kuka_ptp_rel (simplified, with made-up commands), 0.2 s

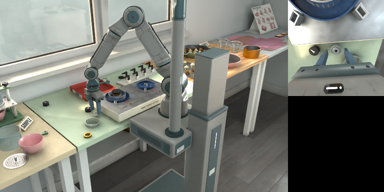R joints -25 27 19 121 -15 35 -35, 381 277 40, 0 0 -100, -100 0 0, 53. Torso joints 481. Base. Camera -801 1013 795, 66 -61 -44, -69 -73 -1

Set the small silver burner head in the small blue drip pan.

PTP_REL {A1 -1.74, A2 1.18, A3 -1.99, A4 0.25, A5 0.34, A6 -1.71, A7 -0.26}
